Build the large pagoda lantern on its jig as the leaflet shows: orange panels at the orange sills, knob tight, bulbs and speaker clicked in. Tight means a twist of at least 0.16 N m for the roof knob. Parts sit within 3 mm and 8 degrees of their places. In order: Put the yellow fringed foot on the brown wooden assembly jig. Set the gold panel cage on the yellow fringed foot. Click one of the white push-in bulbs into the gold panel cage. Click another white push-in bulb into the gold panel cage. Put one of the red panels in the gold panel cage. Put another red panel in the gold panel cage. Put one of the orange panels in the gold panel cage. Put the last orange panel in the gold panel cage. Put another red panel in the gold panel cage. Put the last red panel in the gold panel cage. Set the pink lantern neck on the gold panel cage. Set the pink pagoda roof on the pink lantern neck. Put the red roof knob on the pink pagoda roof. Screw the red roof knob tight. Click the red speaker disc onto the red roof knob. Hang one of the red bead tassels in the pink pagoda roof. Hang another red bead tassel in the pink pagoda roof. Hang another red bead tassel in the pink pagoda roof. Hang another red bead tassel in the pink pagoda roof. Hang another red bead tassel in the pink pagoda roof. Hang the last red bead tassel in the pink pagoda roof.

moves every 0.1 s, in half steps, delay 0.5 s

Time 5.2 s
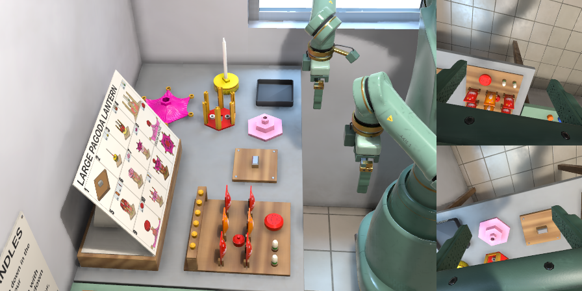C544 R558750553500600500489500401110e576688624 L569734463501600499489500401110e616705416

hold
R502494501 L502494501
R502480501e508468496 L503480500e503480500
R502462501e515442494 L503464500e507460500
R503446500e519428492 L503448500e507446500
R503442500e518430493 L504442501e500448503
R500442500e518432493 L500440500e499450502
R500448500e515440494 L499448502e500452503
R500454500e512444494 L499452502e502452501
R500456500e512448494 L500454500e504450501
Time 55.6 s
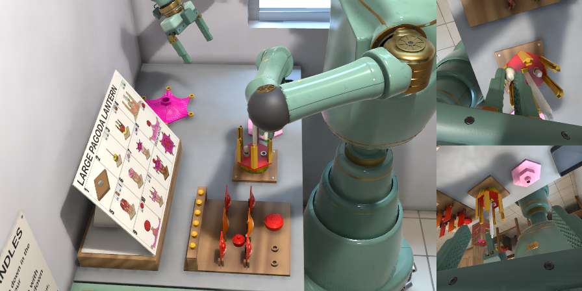C544 R477732585547585475548500588110e510680640 L522763529491599486419501559014e518686468

hold
L500504500500498500500
L498510499
L498530499
L500548500
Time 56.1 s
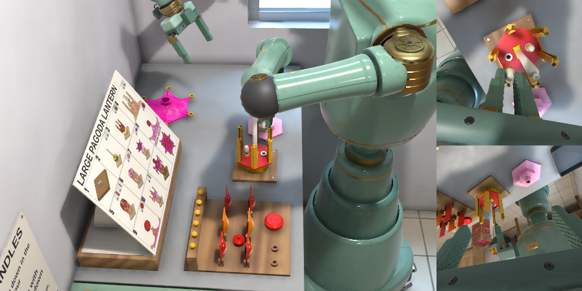C544 R477732585547585475548499588110e510680640 L522765539490599488428501569014e516689478

L500560500
L500564500
L501564498
L501556498
L501534498
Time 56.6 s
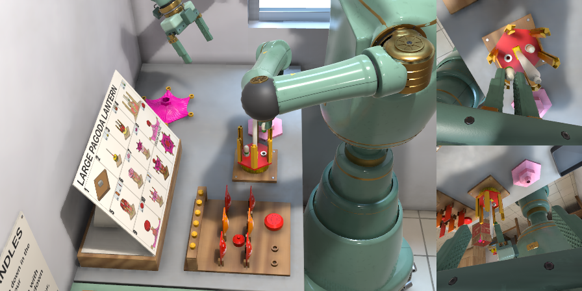C544 R477732585547585475548500588110e510680640 L522768539490599488428501569014e516691478

L500512500
hold
hold
L502502501500498500500
L502506501
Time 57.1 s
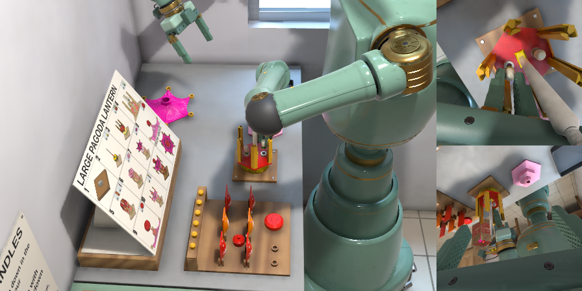C544 R477732585547585475548500588110e510680640 L522784539490599488428501569014e518703479

L502510501
L500514500
L500516500
L501516498
hold
hold
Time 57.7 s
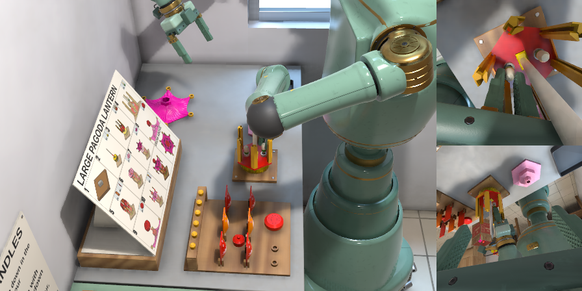C544 R477732585547585475548500588110e510680640 L522787540490599488427501569014e519705479

L500500500500500500500
L500494500
hold
L503496500
hold
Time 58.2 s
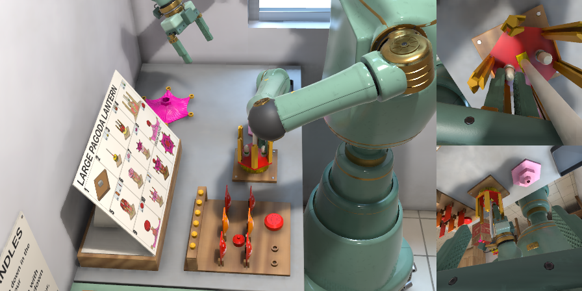C544 R477732585547585475548500588110e510680640 L522789540489599488427500568014e519706480

hold
L500500500
L500504500
hold
L501500498500500500514
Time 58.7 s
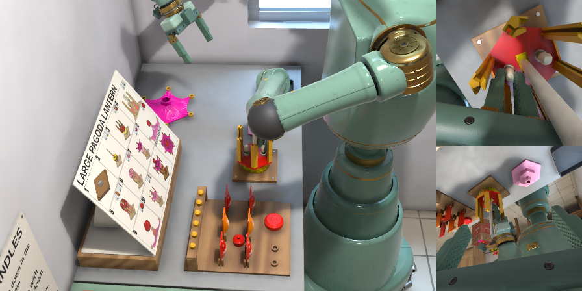C544 R477732585547585475548500588110e510680640 L522789540489599488427500568014e519706480

L501500498500500500504
L500496500
L502476501
L502452501
L502440501
L502436501
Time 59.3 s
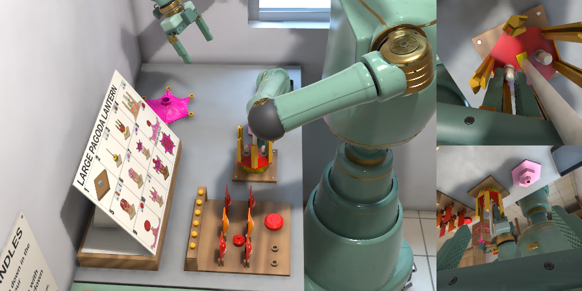C544 R477732585547585475548500588110e510680640 L522789540489599488427500568016e519706479

L503436500
L502438497
L504440488500498500500
L510448477497492500505e499458482
L518472453496484502500e505476466
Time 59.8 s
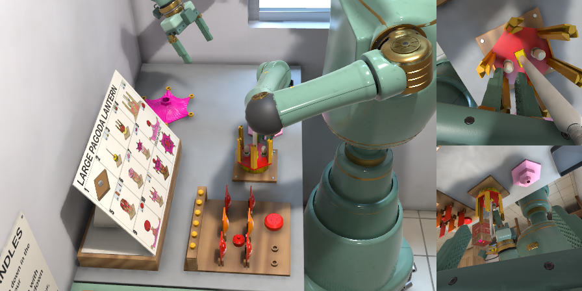C544 R477732585547585475548500588110e510680640 L522781540489599488427500568018e517701479

L526498429494478505500
L533516410491472506500
L532524401491470506500
L522528399489466504500
L507530402488464506504
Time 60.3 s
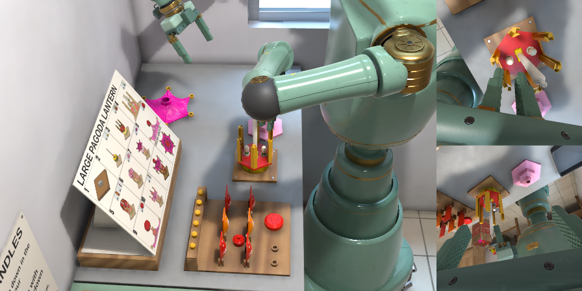C544 R477732585547585475548500588110e510680640 L523766537489599488426500567023e516688476

L479528411488464506500
L454526425488464503500
L432522441488466503500
L420518457489468502500
L427512470492474501500
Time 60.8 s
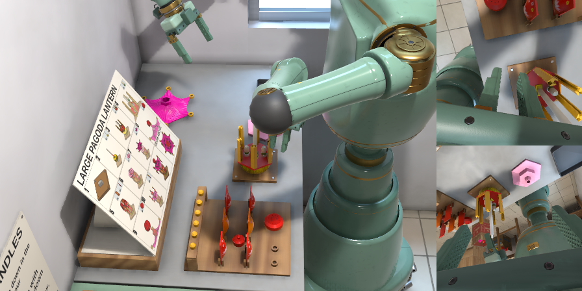C544 R477732585547585475548500588110e510680640 L529769515489597478411500547023e520687462

L446508479493482502500
L471504488
L491500496499498502500
hold
L500500500
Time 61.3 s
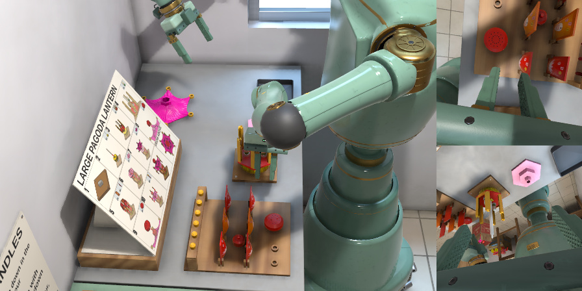C544 R477732585547585475548500588110e510680640 L517775497494594466401500517027e525687453

hold
L500502500
L502518501500502503500
L504536501e503534502
L504544501
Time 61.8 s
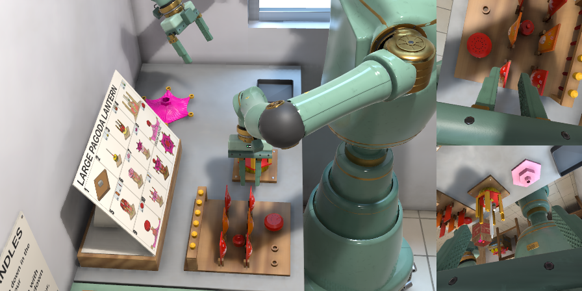C544 R477732585547585475548500588110e510680640 L509777494497593462400500509027e524687454

L502538501
L502522501
hold
hold
hold
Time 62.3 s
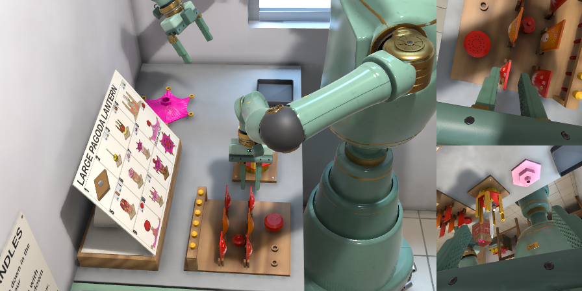C544 R477732585547585475548500588110e510679640 L510782494496593462400499510027e524691454

L500500500500502500474
hold
hold
hold
hold
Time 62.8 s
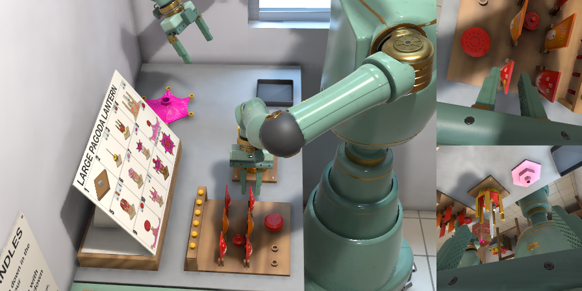C544 R477732585547585475548500588110e510679640 L510786494495593463400499510027e525695455

hold
L500476500
L500456500499498502500
L498446506500492500500
L492448514500484500500
L481452531500468500500
L472460547500452500500
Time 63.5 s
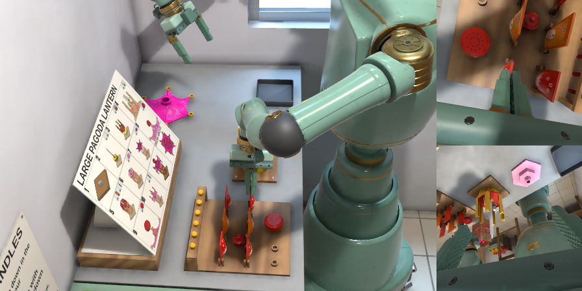C544 R477732585547585475548500588110e510679640 L510786494495593463401499511002e525695455

L468464556500442500500
L466464557501438498500
L465462559503438500500
L467464560503438500500
L468464561500438500500
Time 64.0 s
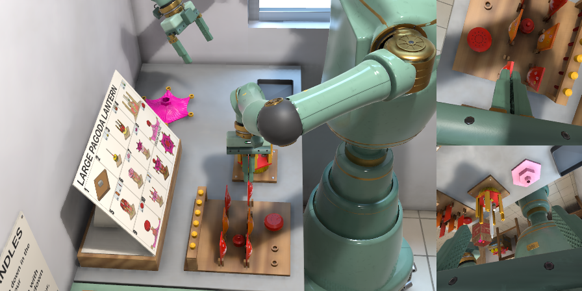C544 R477732585547585475548500588110e510679640 L508774497499593462400498498002e523686457

L471464561500438500500
L478466561502438501500
L488466559503438500500
L499468557501438498500e497494523
L509468557501438498500e500494510
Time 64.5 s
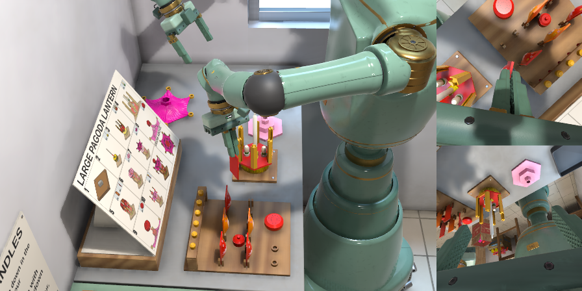C544 R477732585547585475548500588110e510679640 L499765512519593467416499446002e517680472

L522470557500438500500e501492498
L533468555500438500500e502490487
L544470554501438498500e504488478
L552472554501438498500
L553478553501440498500
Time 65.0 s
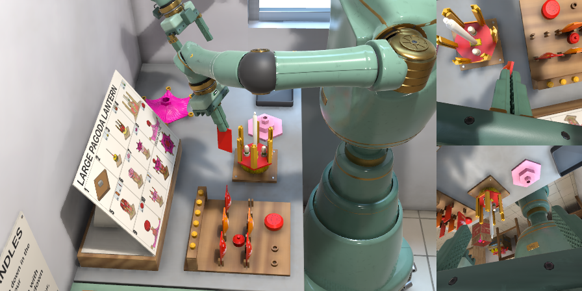C544 R477732585547585475548500588110e510679640 L494756527534593483458499409002e515676483

L549490548501444498500
L535514534503460500500
L519534517502478501500
L510528507
L503512502500498500500
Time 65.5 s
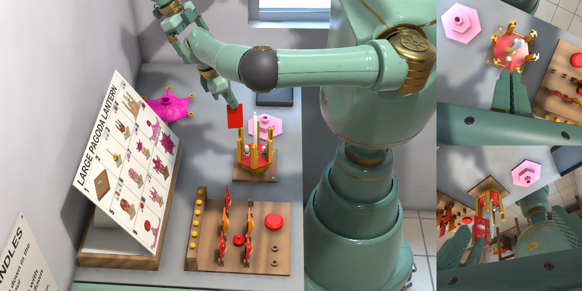C544 R477732585547585475548500588110e510679640 L503749542537593503512499401002e515672481

hold
hold
L502504497502502501500
L502510494
L502514497502502501500
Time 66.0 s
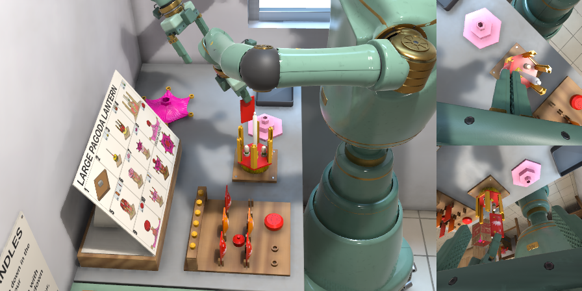C544 R477732585547585475548500588110e510680640 L510752550535593515542499409002e516672479

L501518498
L500528500
L500536500
L501550498
L501560498
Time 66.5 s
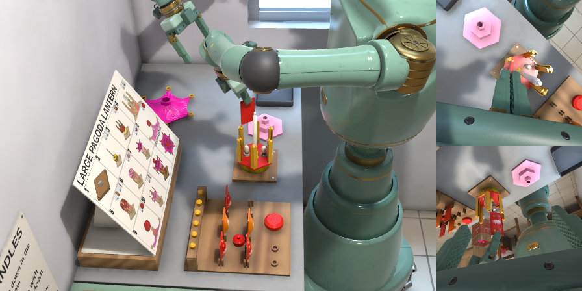C544 R477732585547585475548500588110e510680640 L510753549534593515541500409002e516673479

L501564498
L500560500
L500548500
L501534498
L501518498
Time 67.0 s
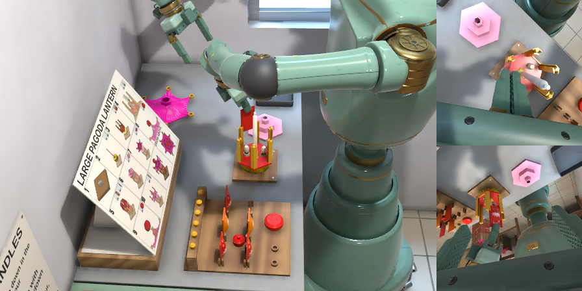C544 R477732585547585475548500588110e510680640 L510762549534593515540500408002e515678480

hold
hold
hold
L501504498499500502514
L501504498499500502508
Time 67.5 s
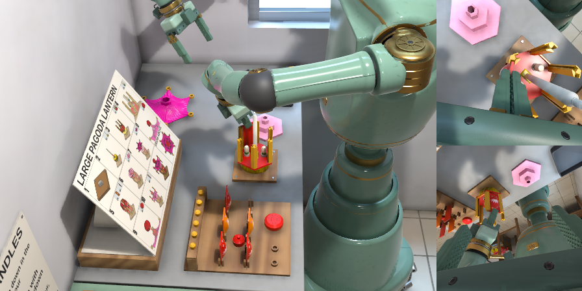C544 R477732585547585475548500588110e510680640 L511776549534593516540500408002e515688482

hold
hold
L500494500
L500476500
L501454498
L494444491500494500500
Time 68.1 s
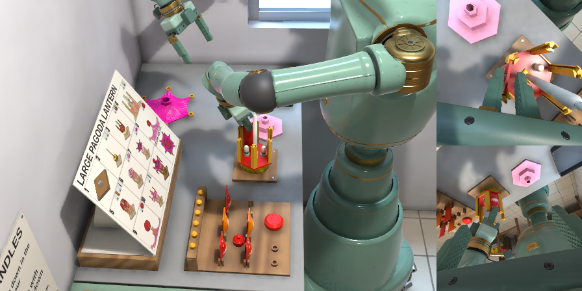C544 R477732585547585475548500588110e510680640 L511776549534593515540500408014e515689482

L487448480501486498503
L475470461501476498500
L461494443500464500505
L448512426498454499500e516496439
L443520416501450498503e520500437
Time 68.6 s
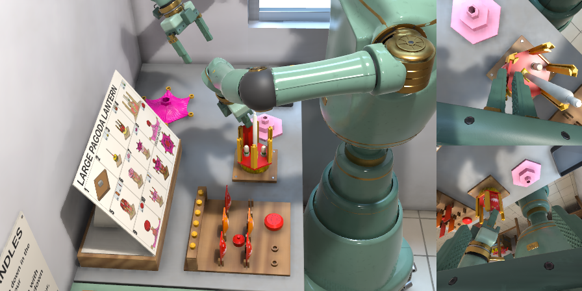C544 R477732585547585475548500588110e510680640 L510772549534593515540500408010e515685481

L446524409501446498500e526506429
L453526404500444500503e532516424
L466526399500442500500e539518419
L477524397500442500503e545508421
L495524401500446500500e551508423
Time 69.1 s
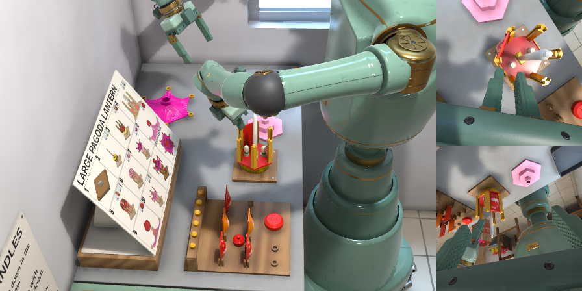C544 R477732585547585475548500588110e510680640 L502766537529593523562500422016e518680469

L505520411500452500500e554512428
L512516428500462500500e549510442
L509510449499474502500
L505504474500486500500
hold
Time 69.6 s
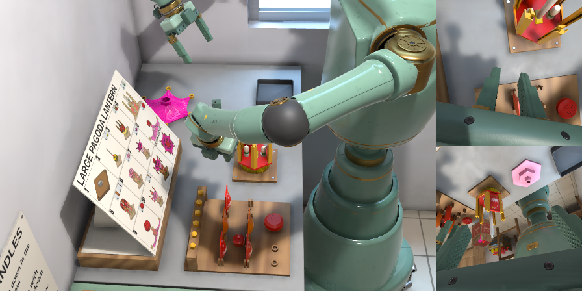C544 R477732585547585475548500588110e510680640 L492773512515592535592500462025e527683449

L500500500498500499500
hold
hold
L504518501499502502500
L506538502498504503500
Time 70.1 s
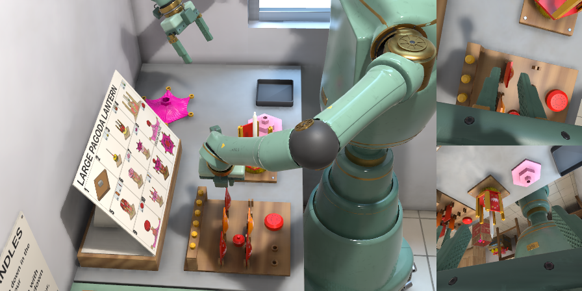C544 R477732585547585475548500588110e510679640 L493777496503593538600500490025e537684436

L506546502
L502536501
L500522500
hold
hold
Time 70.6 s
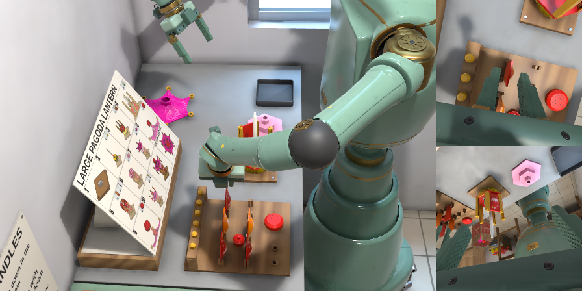C544 R477732585547585475548500588110e510679640 L493778496503593537600500491025e537685437

L502498501500500500475
hold
hold
hold
hold
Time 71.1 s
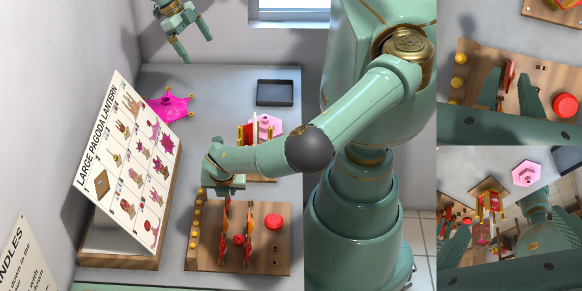C544 R477732585547585475548500588110e510679640 L494786496503593536599501489025e536690439

hold
L501472498
L503446500
L503426502
L506420505500504500500
L513420515501514498500
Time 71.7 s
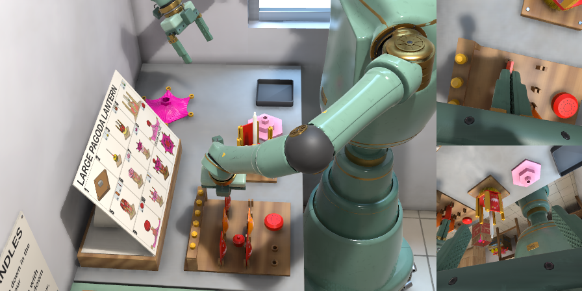C544 R477732585547585475548500588110e510679640 L494786497503593536599501489002e536690439

L523426530501526498500
L535440547500542497500e484466518
L545454559500552497500
L552470564500558497500
L553478566501560498500
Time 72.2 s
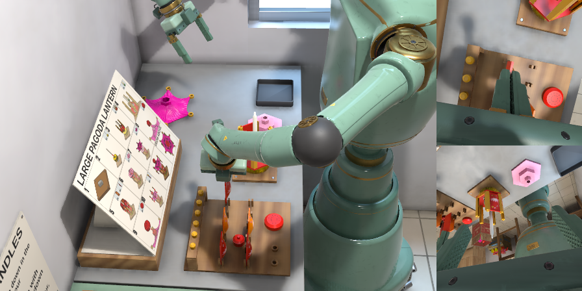C544 R477732585547585475548500588110e510679640 L495770497503593536599501488002e538682435

L552480564501560498500
L552480564500560497500
L548482562498556499500
L545484557498552499500
L538486546501544498500
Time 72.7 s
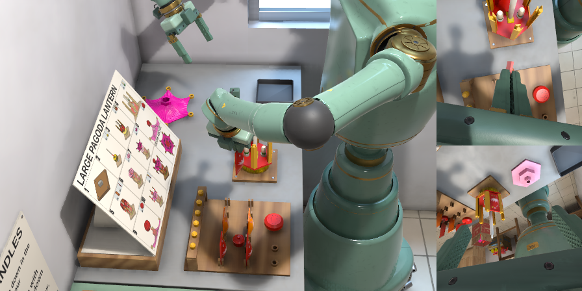C544 R477732585547585475548500588110e510680640 L505758510519593532586500449002e535674440

L530488533501532498500
L517494518500518500500
hold
hold
hold
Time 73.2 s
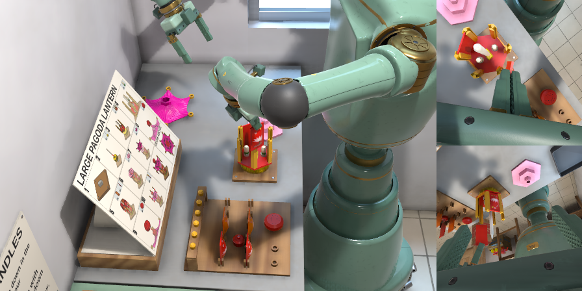C544 R477732585547585475548500588110e510680640 L517753526533593518550498414002e525673453

L503502500503498502500
L503508500505498504500
L503514500505498504500
L501520498
L500526500
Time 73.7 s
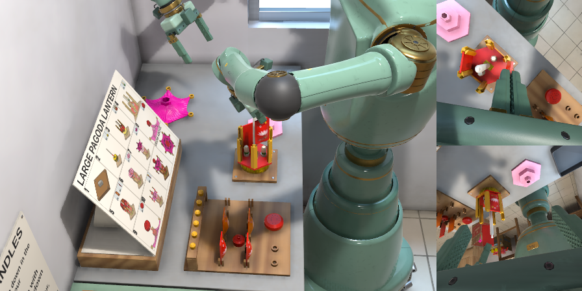C544 R477732585547585475548500588110e510680640 L519752529535592514540498408002e522672458

L500536500
L500550500
L500560500
L500564500
L501560498
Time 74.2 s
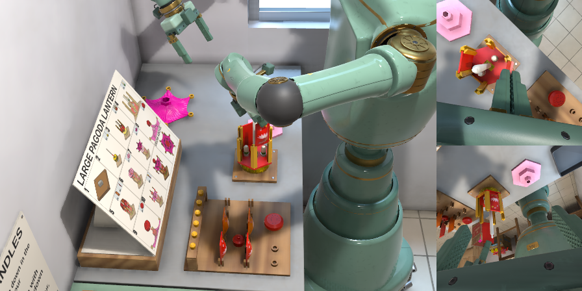C544 R477732585547585475548500588110e510680640 L520756529533593517541502409002e523675456

L501548498
L501534498
L500518500
hold
hold
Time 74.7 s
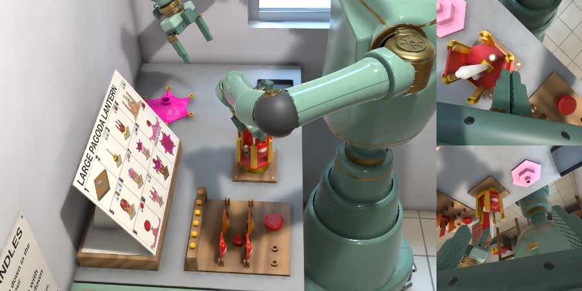C544 R477732585547585475548500588110e510680640 L520770529534593517541502409002e522683458

hold
L501508498500500500514
L501508498500500500508
hold
hold
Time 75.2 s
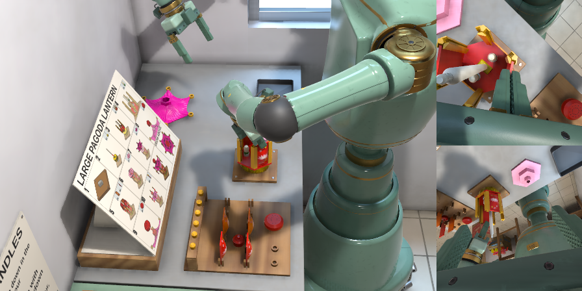C544 R477732585547585475548500588110e510680640 L520775529533593517541502409002e521688459

L503486500
L501464498500498500500
L496460482500490500503
L491476458500476500500
L486494432500460500504
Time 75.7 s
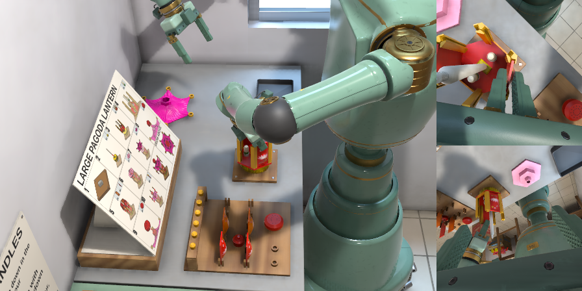C544 R477732585547585475548500588110e510680640 L520777529534593517541502409010e522689459

L484506412498450499500
L481512403498444499504
L478514400500444500500
L476514399500442500503
L477514397500442497500
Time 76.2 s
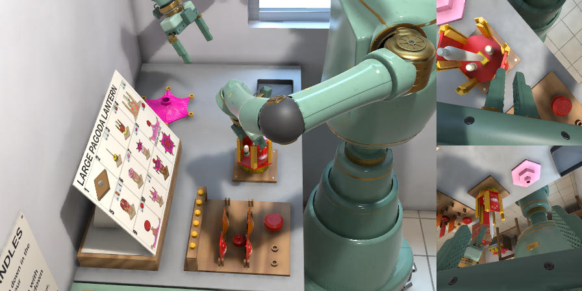C544 R477732585547585475548500588110e510680640 L519771523531593521551502414015e524684454

L479514399500444497500e568498446
L480512404500448500500e568506454
L482510418500454500504e561512463
L488510433500464500500
L491506456500476500500
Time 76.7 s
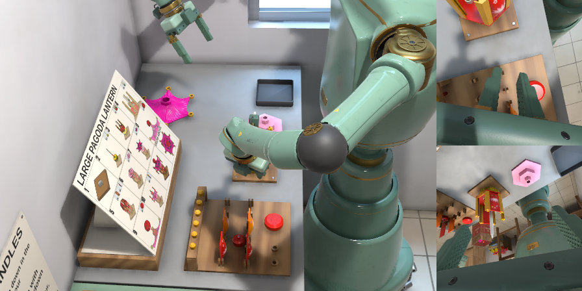C544 R477732585547585475548500588110e510680640 L513774498518593533587501450022e540684433

L496502482499488502500
hold
hold
hold
hold
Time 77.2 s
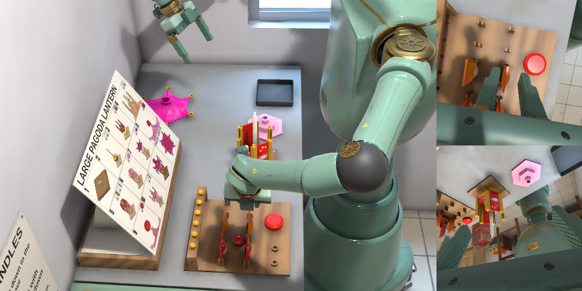C544 R477732585547585475548500588110e510679640 L509777477504592538599500489026e557686422

L500520500500502500500
L502538501500504500500
L502544501
L500536500
L500522500499500502500
hold
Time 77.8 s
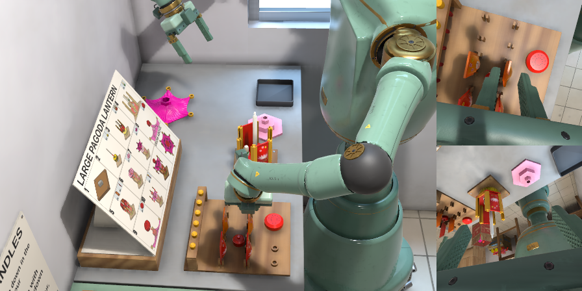C544 R477732585547585475548500588110e510679640 L508777475503593538600501492026e558686422

hold
hold
hold
L500500500500500500474
hold
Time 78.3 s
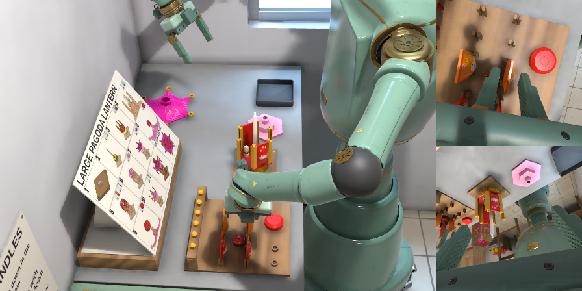C544 R477732585547585475548500588110e510679640 L509786476503593538599500490026e555690424

hold
hold
hold
hold
L502476501
L502454501500502500500
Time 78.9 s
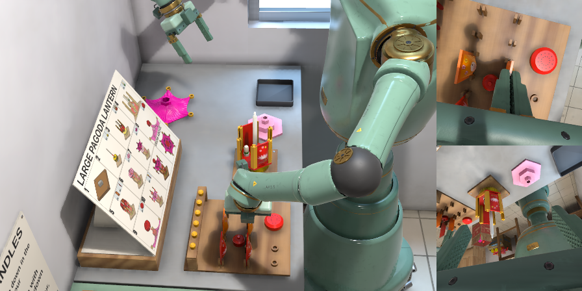C544 R477732585547585475548500588110e510679640 L508786476503593537599501490002e555690424

L502444507500510500500
L503450515500522500500
L503460532498540499500
L503470542498554499500
L504476548500562500500
L504478548500564500500e445490536
L504478548500564500500
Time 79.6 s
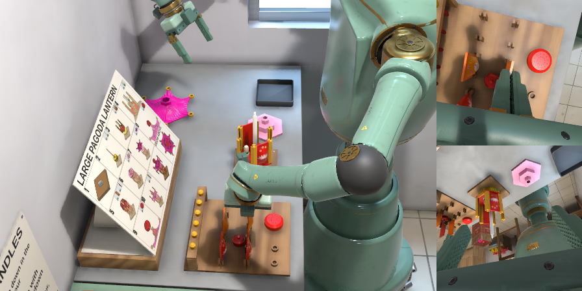C544 R477732585547585475548500588110e510679640 L509779476504593537599501487002e557687422

L502478547498564499500
L503478545498562499500
L502478544500562500500
L502478544500564500500
L502478544500564500500
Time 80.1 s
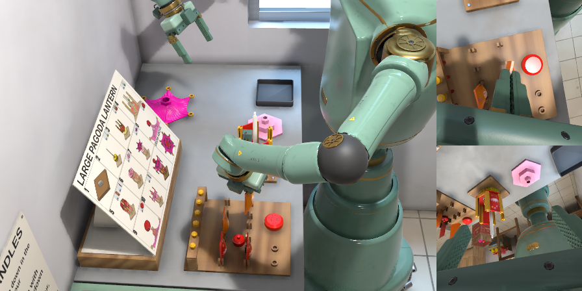C544 R477732585547585475548499588110e510679640 L509771486520593531583501444002e547685428

L500476546500564500500
L500478543500562500500
L500478543500562500500
L499478544499564502500
L497478543499564502500
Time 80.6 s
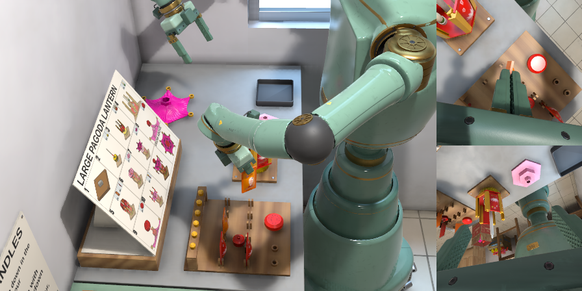C544 R477732585547585475548499588110e510679640 L509765498534593515539501408002e534683440

L497478543500564500500
L496478545500562500500
L496478545499562502500
L495478544499564502500
L495478544500564500500
